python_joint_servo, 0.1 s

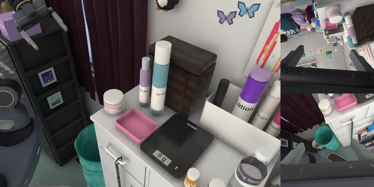R joints 41 -38 30 98 39 91 144, 277 -122 265, 43 55 -72, 54 -79 -27, 110. L joints 20 -36 8 102 30 76 104, 300 214 268, 65 -51 -56, 74 61 29, 110. Torso joints 595. Camera 583 -483 609, 4 75 -66, 100 -3 2
right.servo_j([0.713, -0.670, 0.524, 1.702, 0.678, 1.585, 2.508])
right.gripper.move(0.110)
left.servo_j([0.348, -0.621, 0.140, 1.777, 0.526, 1.318, 1.818])
left.gripper.move(0.110)
torso.move(0.595)

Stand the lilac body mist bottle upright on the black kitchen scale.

right.servo_j([0.713, -0.671, 0.524, 1.703, 0.679, 1.585, 2.508])
left.servo_j([0.348, -0.621, 0.139, 1.778, 0.526, 1.319, 1.817])
left.gripper.move(0.072)
